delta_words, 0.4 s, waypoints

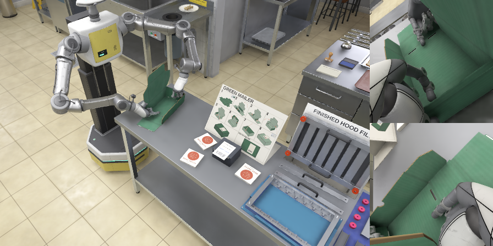R -206 1200 1450, 60 21 78, 51 65 -57, 58, tips 10 -1 134, 16 99 137, 7 47 80, -11 44 71. L -44 1210 1570, 10 98 15, 50 -17 85, 11, tips 17 -31 120, 27 -68 119, 7 -49 68, -11 -47 60. Base. Camera 1245, 0 68 73, 100 1 0

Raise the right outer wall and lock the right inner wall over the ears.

R left 3 down 20 near 1 tipaway 2 tipleft 2 open 10t500501500i492528487m500500500r500503505 L left 2 up 9 near 3 tipnear 9 ccw 1 tipleft 6 open 10t499508501i498491503m500501505r500502504 B500500500
